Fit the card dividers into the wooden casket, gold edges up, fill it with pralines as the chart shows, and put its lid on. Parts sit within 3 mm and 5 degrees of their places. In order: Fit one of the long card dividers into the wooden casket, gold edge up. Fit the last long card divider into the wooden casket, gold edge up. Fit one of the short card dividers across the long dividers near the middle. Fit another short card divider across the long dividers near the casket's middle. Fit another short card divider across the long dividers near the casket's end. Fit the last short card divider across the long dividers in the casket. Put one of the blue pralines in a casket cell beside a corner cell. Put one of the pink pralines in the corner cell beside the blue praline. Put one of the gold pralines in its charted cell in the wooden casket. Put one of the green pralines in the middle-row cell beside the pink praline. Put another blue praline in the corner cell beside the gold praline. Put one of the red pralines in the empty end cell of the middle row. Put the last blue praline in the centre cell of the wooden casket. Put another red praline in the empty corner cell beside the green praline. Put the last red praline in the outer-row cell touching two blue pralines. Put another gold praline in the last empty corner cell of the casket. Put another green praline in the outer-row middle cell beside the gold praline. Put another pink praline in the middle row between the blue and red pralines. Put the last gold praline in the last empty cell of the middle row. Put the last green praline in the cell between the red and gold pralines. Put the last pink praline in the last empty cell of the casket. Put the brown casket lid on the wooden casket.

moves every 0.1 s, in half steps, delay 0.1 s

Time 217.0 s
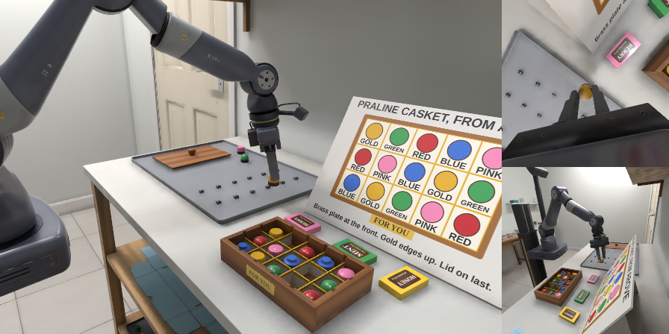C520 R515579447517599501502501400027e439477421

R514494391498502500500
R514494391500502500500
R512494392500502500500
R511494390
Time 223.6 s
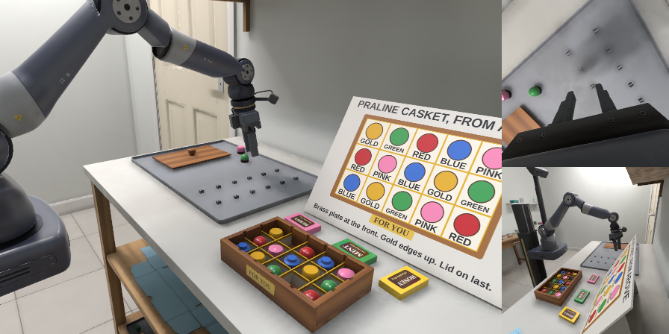C520 R501579499516599505531500405041e434486443

R477498604502492500500
R478498606502490500500
R479500602502490500500
R486514576502494500500
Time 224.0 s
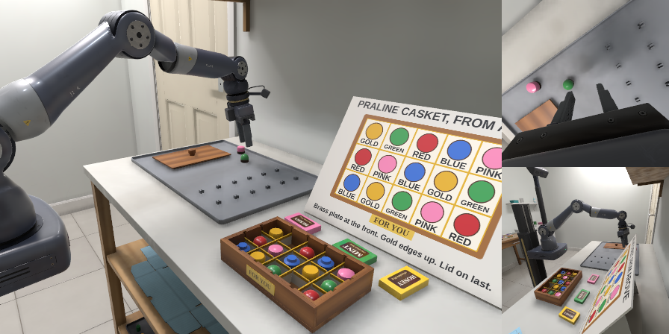C520 R497579523516599506537500407044e434498455

R493528548
R498522523500498500500
R499506506
R500498498
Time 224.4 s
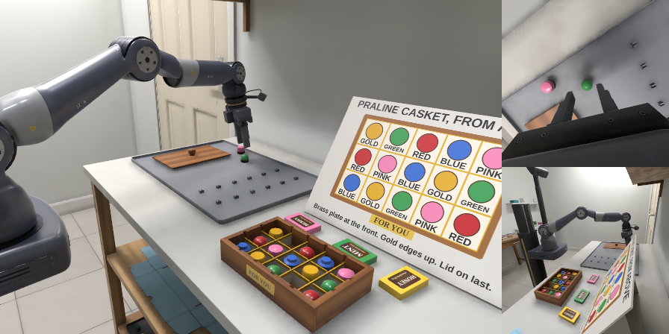C520 R495584532516599506539500408044e434511463

hold
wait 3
R501498496
hold
hold
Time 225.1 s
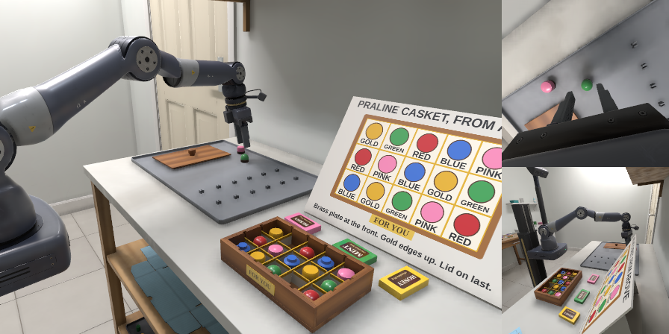C520 R495584532516599507539500408044e434511463

hold
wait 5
R502524498502500500493
R504548499
R504552499
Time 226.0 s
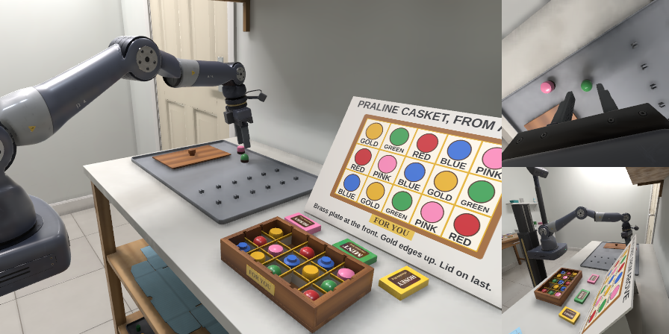C520 R496585532516598507539501408042e434511463

R504540499
R502520498
R500508498
hold
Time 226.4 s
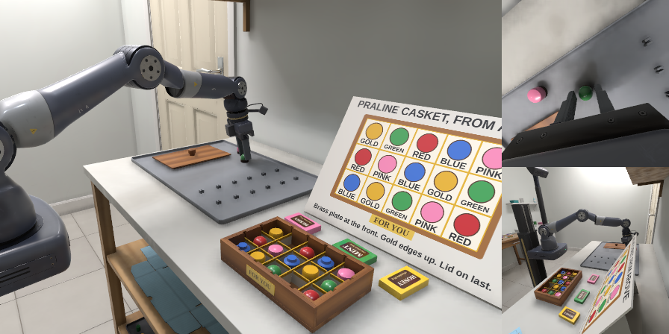C520 R496595532516598507539501408037e435516464

R500498498500500500487
hold
hold
hold
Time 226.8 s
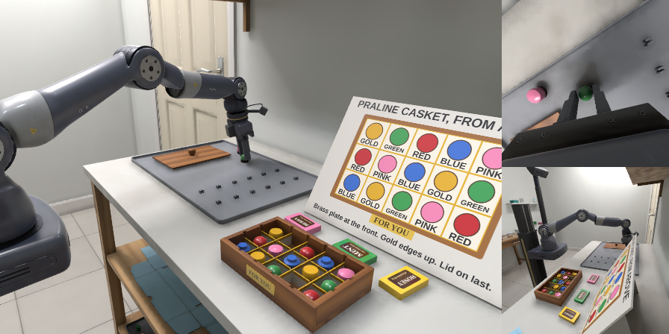C520 R496595532516598507539501408027e435516464

hold
hold
R500464492
R502436479
R508442446500498500500
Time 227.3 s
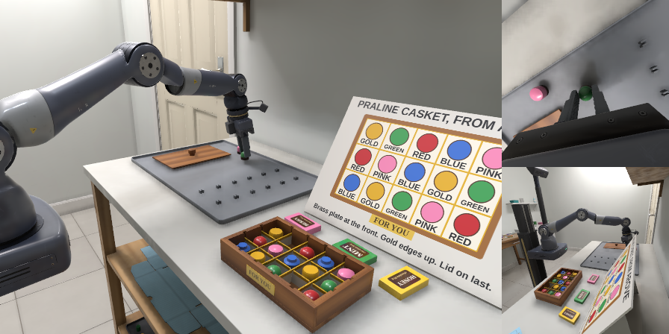C520 R497590531516598508539501408027e435514463

R515466411500496500500
R520480394500496500500
R518490393500496500500
R519494390500496500500
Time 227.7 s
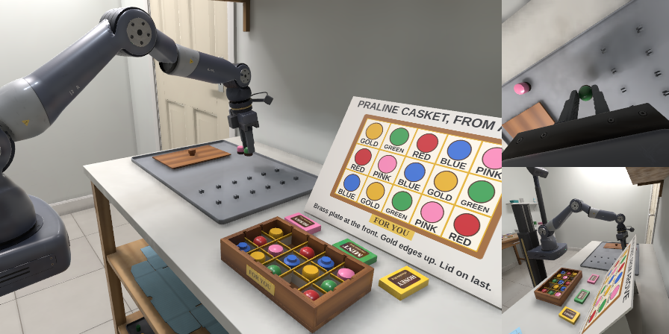C520 R500583513516598508542501409027e435497453

R519492390500496500500
R519492390498496500500
R517494391498496500500
R517494391
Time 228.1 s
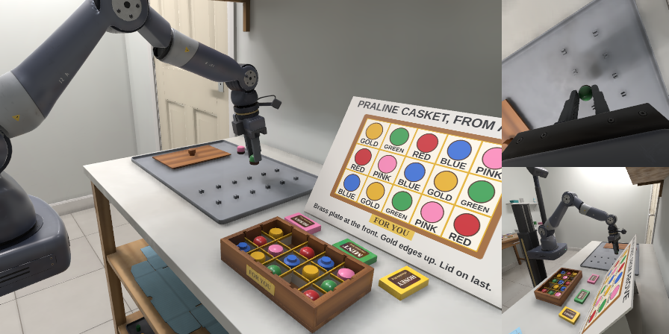C520 R504582489516598508545501411027e436485440

R519494390500498500500
R519494390500496500500
R518494393498496500500
R517492391498496500500
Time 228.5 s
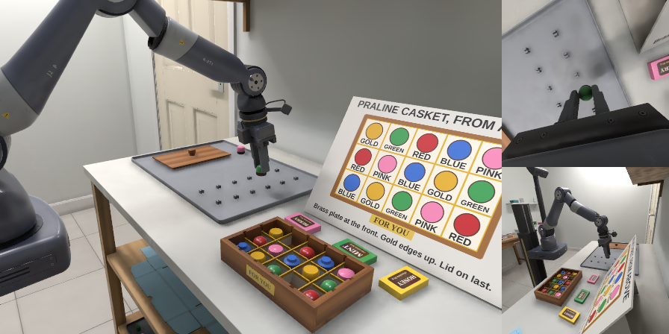C520 R509581465515598509547501412027e437478428

R517492391500496500500
R517492391500496500500
R519494390498496500500
R519494390498496500500
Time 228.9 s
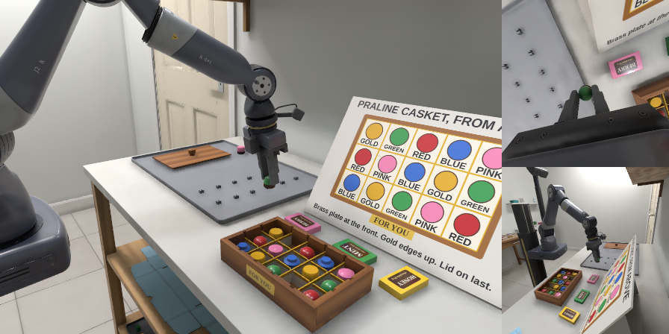C520 R513580442515598510550501413027e437475416

R518494393500496500500
R518494393
R518494393500496500500
R518494393
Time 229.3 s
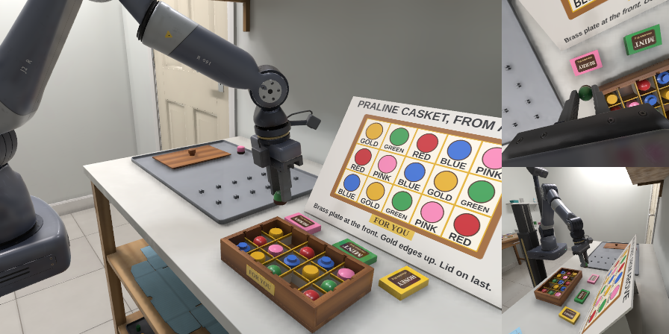C520 R517579418514598510552502415027e439474405

R517496397498496498500
R511512420
R509526449
R505522475
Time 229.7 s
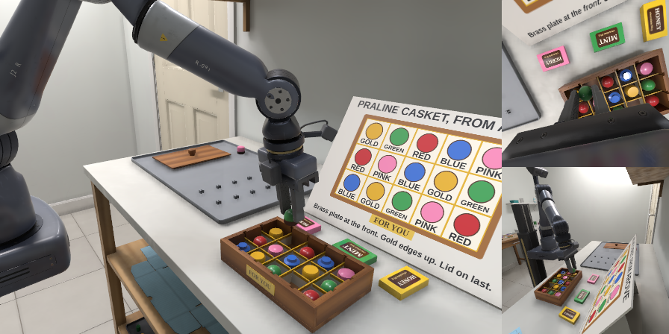C520 R520580399514598510554501416027e441475395

R500508492500500500500
hold
R498498500
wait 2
R498498502
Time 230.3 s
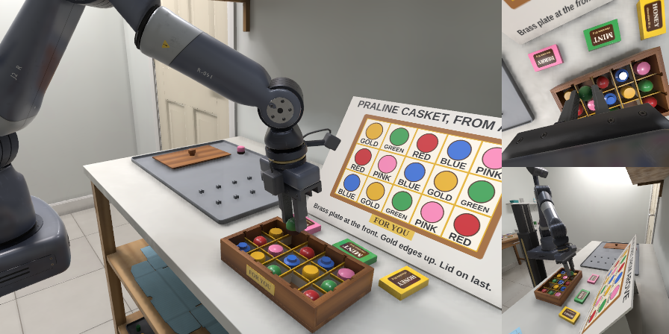C520 R521582397514598510554501416027e443477394

hold
R496500503
hold
R498498500
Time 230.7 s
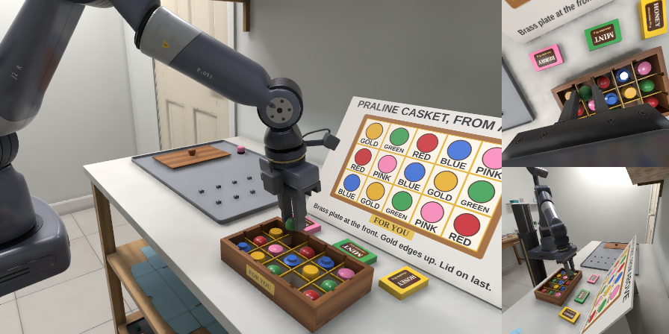C520 R521582397514598510554501416027e443477394

hold
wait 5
R498514498
R498530498
R498536498
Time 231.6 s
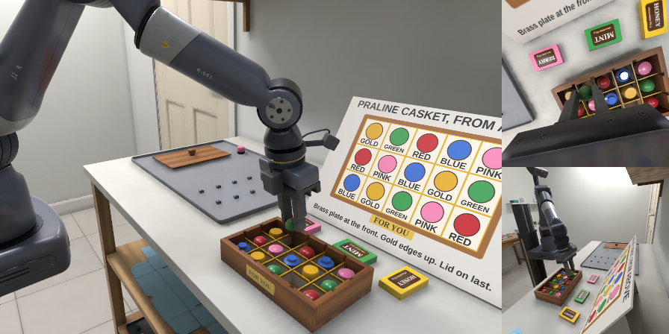C520 R521583397514598510554501416027e443477394

R498530500500498500503
R498518500
hold
hold
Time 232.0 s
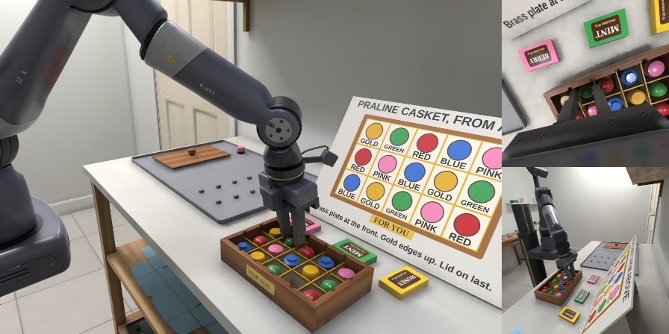C520 R520590397514598511555501417030e446480394

R497466505
R495438517
R490444553502500498500
R482472587503498495503
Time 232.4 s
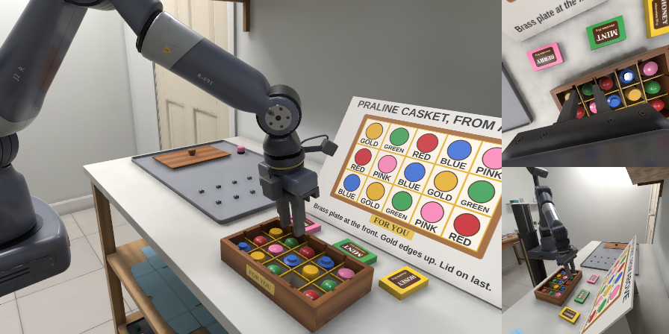C520 R520583399514598511555501417030e443477394

R479488604503496495500
R480494606503496495500
R480498606505496495500
R478498606505496495500
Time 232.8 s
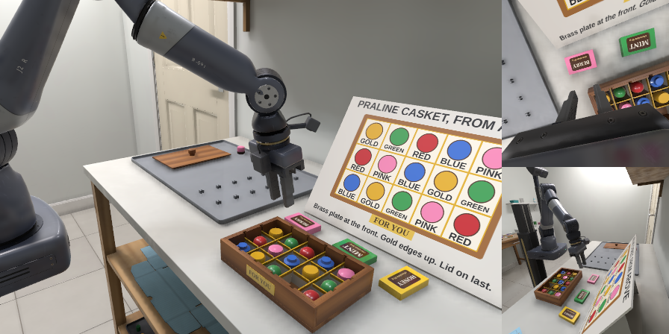C520 R516580420517598513557501418033e438473403

R478498608505496495500
R478496608505496495503
R478496606505498495500
R479498604505498495500
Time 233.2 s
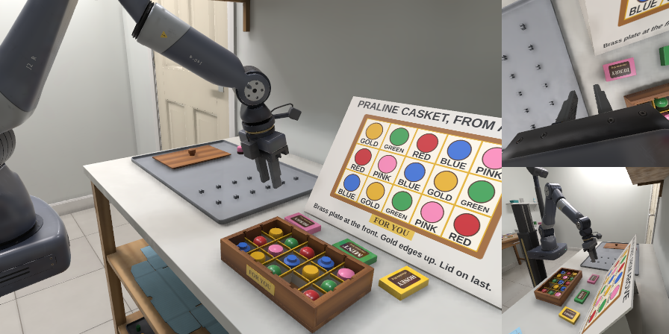C520 R512579443521597516559501419036e435472413

R480498606505496495500
R478498606503496495500
R478496606503496495500
R479496604505496495503
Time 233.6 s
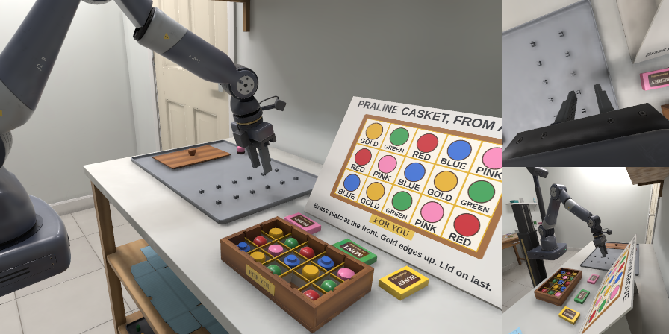C520 R507579466524595519561501421036e433473423

R480496606505496495500
R479498604505496495500
R477496604505496495500
R478496606505496495503
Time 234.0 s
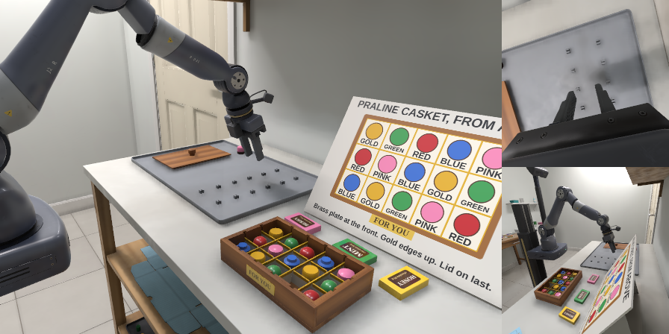C520 R503579489527594522563500422039e431477434

R479496604505496495500
R479496604505498495500
R477496604505498495500
R477496604505496495500
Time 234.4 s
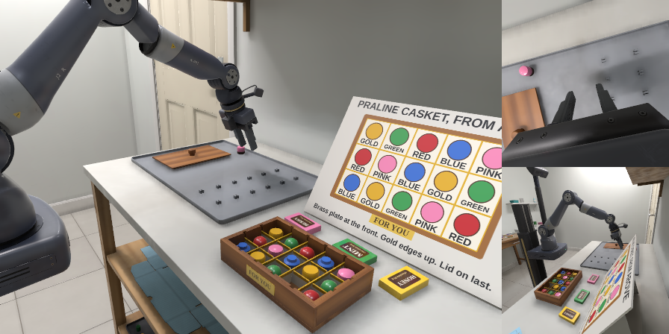C520 R499578513530592526565500424042e429483445

R479496602505496495500
R479496604505496495504
R479496604505496493500
R481500600505496495500
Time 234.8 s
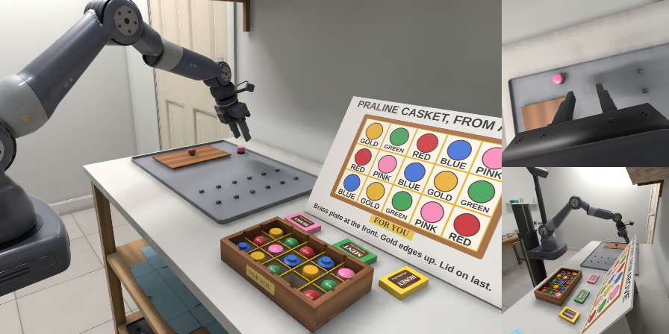C520 R494578536532590529567500426042e427493457

R488514576504498497500
R496526552504498497500
R501520524
R501504504
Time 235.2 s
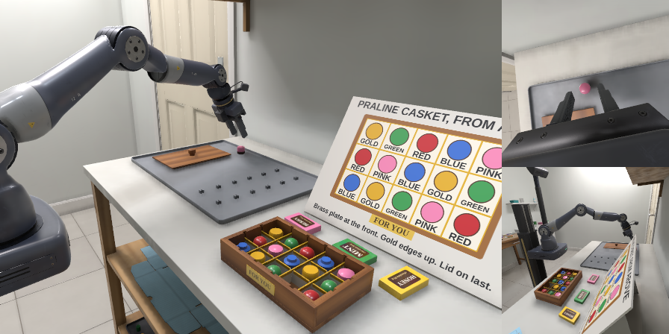C520 R491581553534589532568500427046e426507466

hold
hold
hold
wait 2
R501496496
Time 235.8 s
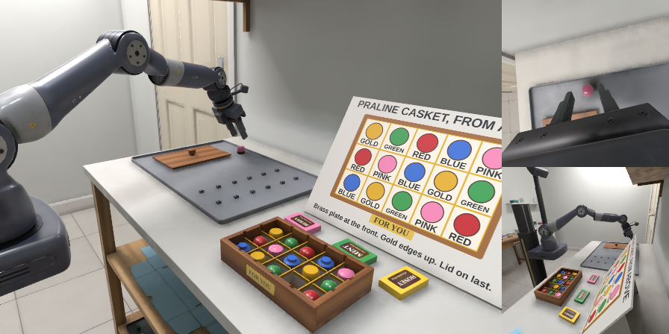C520 R491582554534588532568500427046e427508467

hold
hold
hold
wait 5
R504524501500500500491
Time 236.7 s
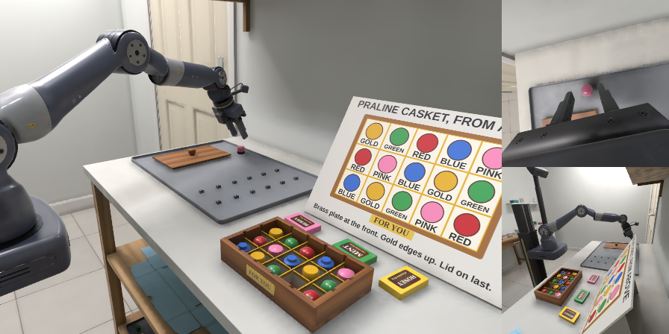C520 R491582554534588532568500427046e427507467

R507550507
R509554506
R507538505
R502520502
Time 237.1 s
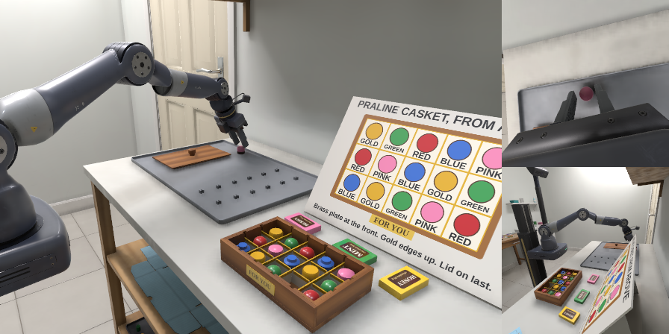C520 R493591555534588532568500427037e428514469

hold
R500496498
R500496498500500500488
hold
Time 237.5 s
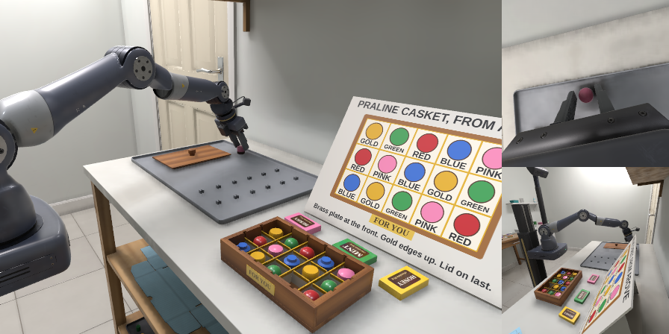C520 R493593556534588532568500427037e429516469

hold
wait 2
R499500496500500500497
R499500496500500500497
hold
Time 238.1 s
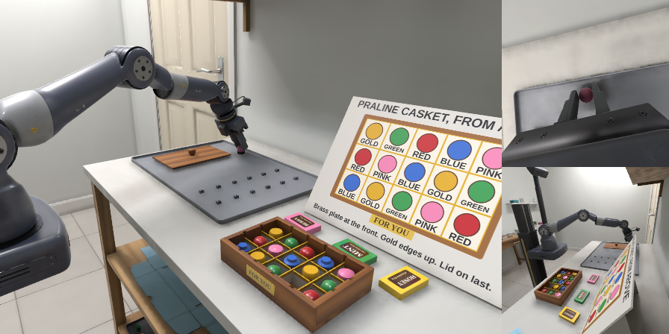C520 R493593556534588532568500427028e429516469

hold
R500468492
R502438481
R507436452
R510464417
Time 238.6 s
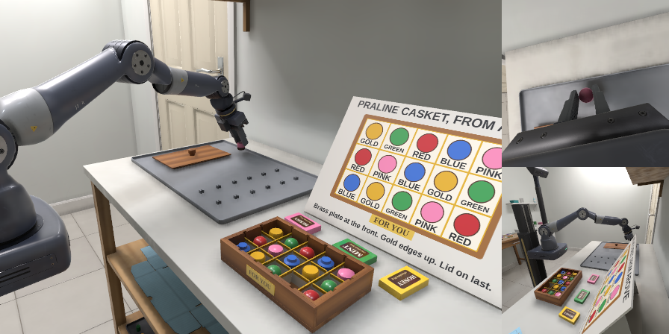C520 R494587554534588532568500427028e428511467

R513480400
R512490394
R512494394
R514494393
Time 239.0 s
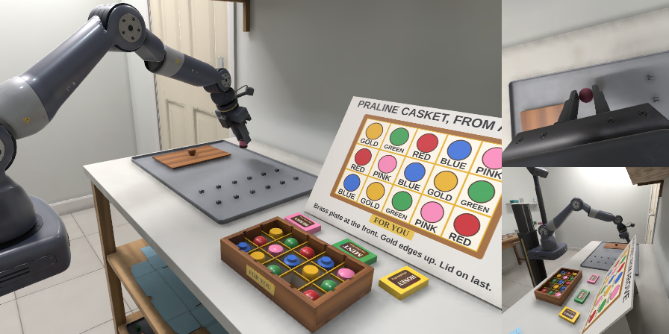C520 R496582534534588532568500427028e428493456

R514496393
R514496393
R514494393
R514494393
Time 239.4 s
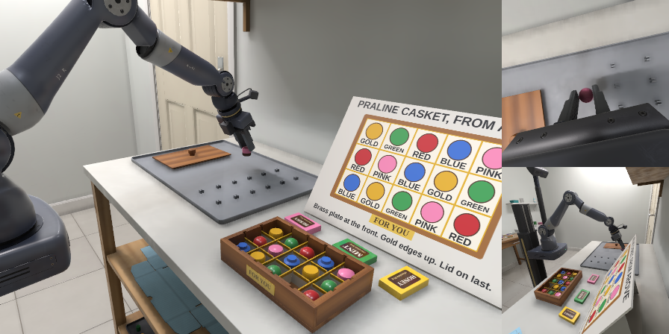C520 R499581512534588532568500427028e429482443

R514496393
R512496394
R512496392
R512496394
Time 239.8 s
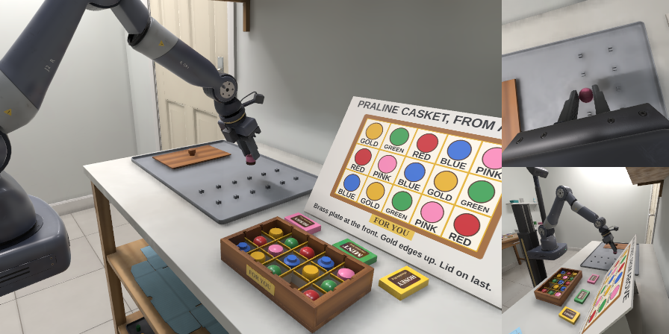C520 R502580488534588532568500427028e429474431

R514494393
R512494396
R512496394
R514496393
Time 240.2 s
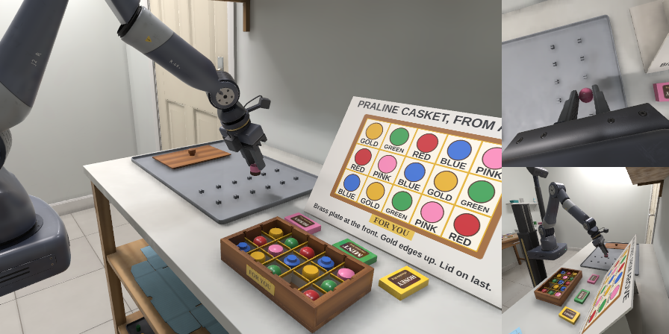C520 R505579466534588533568501427028e429470420

R514496393
R512496394498500498500
R512496392
R512496396
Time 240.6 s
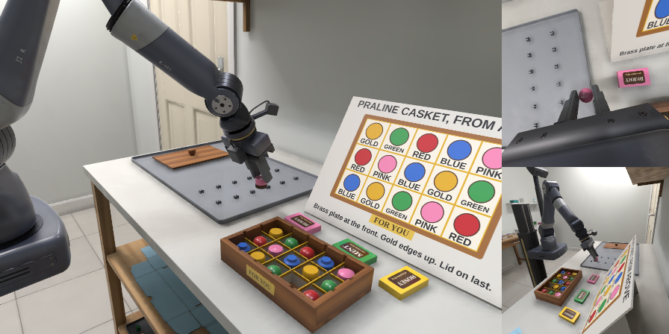C520 R508578442535588532568500427028e429467409

R514496395
R512496396
R512496394
R512496394
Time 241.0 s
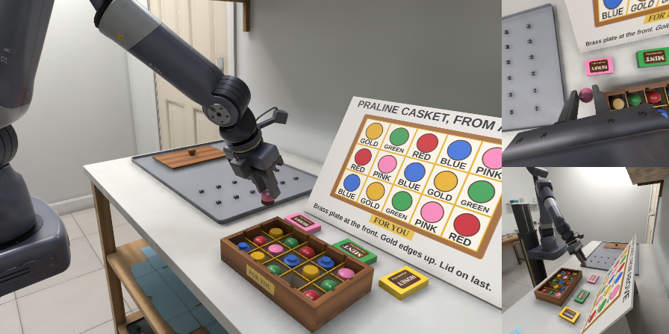C520 R511578420535588532569500427028e430467398

R512496396
R512496394
R512496394
R512496396
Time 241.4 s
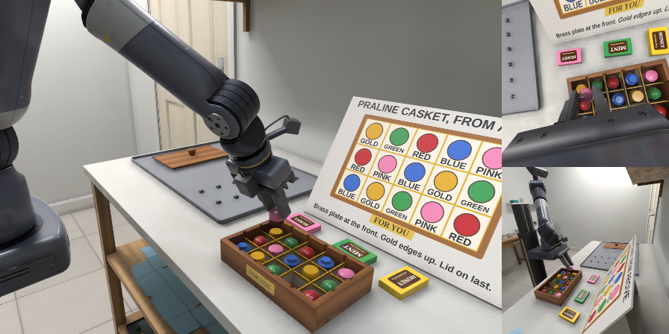C520 R514577397535588533569500427028e432468388

R512496396
R511498400
R509514423
R505528450
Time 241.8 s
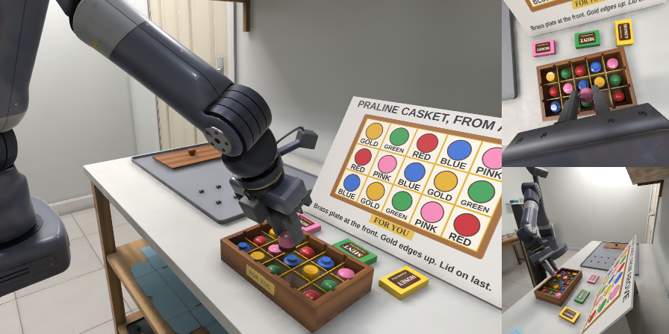C520 R517576374535588533569500427028e434472377

R502522477
hold
hold
hold
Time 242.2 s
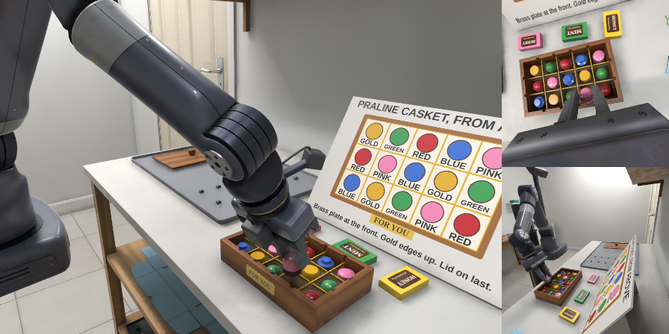C520 R518580368535588533568500427028e437475373

hold
hold
R499500504
hold
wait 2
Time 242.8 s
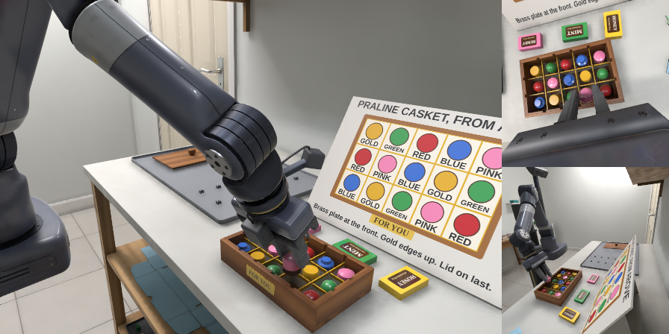C520 R518580368535588532568500427028e436475374

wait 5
R500518502
R501536504
R501540504
R500534500500500500503
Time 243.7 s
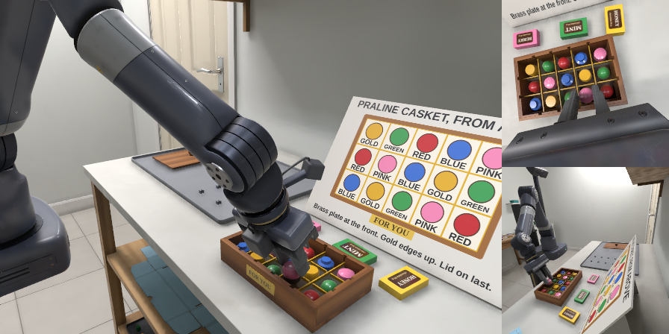C520 R518585368535588532568500427028e438477373

R498520500
hold
hold
hold
hold
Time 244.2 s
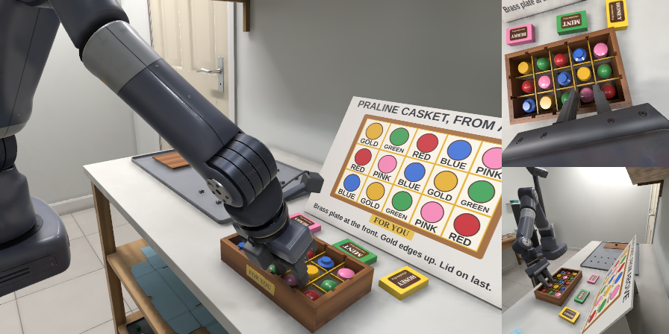C520 R518589368535588532569500427031e440479372

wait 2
R498464500500500500503
R498432500500500500519
R498422500
R498434500
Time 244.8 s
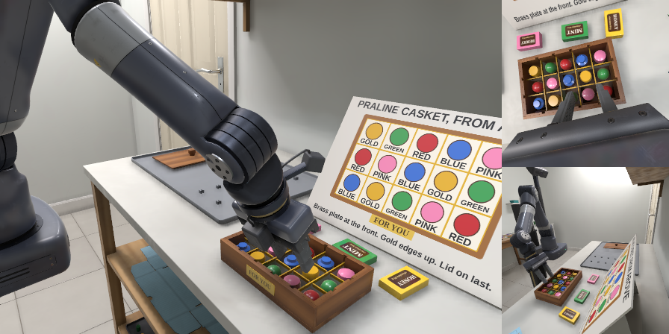C520 R518580368535588532568500427047e437476373

R500458500
hold
hold
hold
hold
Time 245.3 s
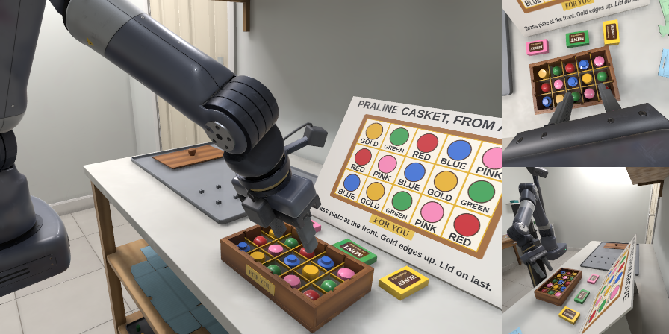C520 R518573368534588532569500427050e433472375

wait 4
R501504518493502507500
R503508538487504515497
R504512554483504518500
R506514560481506520500
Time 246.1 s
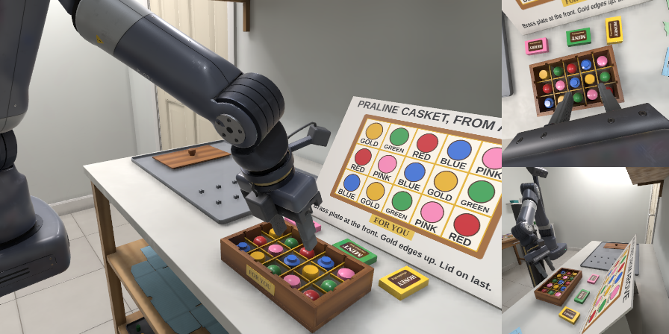C520 R518574372530591528568500426047e435472378

R506514562480506522500
R504514564480506524500
R504514562480506524500
R504514560482506522497
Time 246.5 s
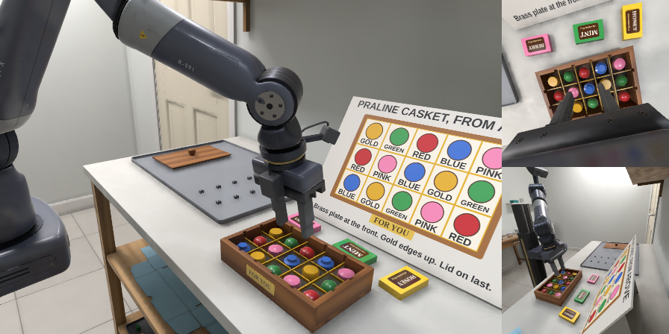C520 R519577385515598513564500424047e440474388

R504510550485504517500
R501506536489502514500
R500504520493502507500
hold
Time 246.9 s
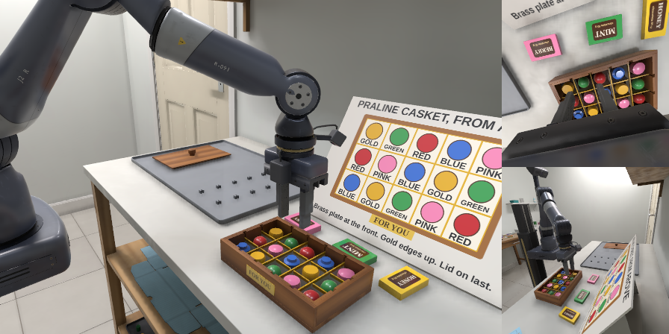C520 R520580396501600501562500422044e446480396

hold
hold
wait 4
R498498498
hold
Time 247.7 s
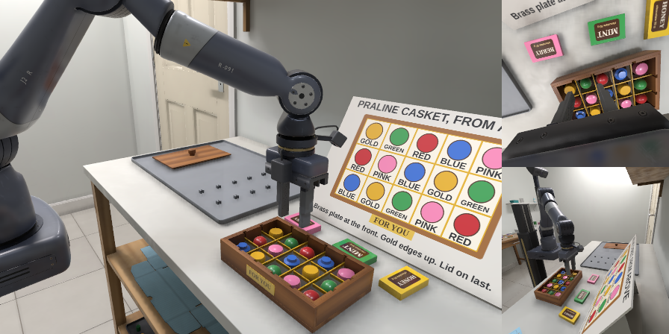C520 R520580397500600500562499421044e446480397

hold
hold
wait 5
R485498529500506502500
R471498559500514502500
